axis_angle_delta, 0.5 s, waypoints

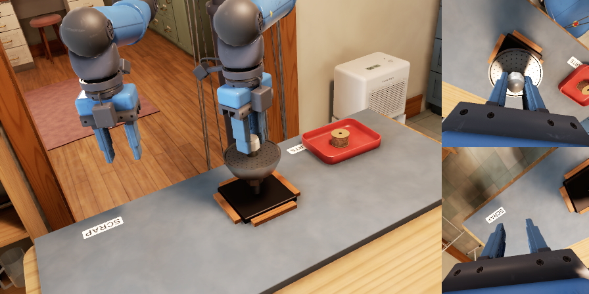R 632 -249 175, 0 0 -100, 0 100 0, 40. L 613 -16 153, 1 0 -100, -71 70 0, 30. Base. Camera 1268 -39 561, -85 -4 -53, 3 99 -13

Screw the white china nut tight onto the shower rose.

right position: 0.0 0.0 0.0
left position: -0.1 0.0 -0.3; rotation: 0.00 0.00 -1.00 68.0; gripper: 2.4
base: 0.0 0.0 0.0
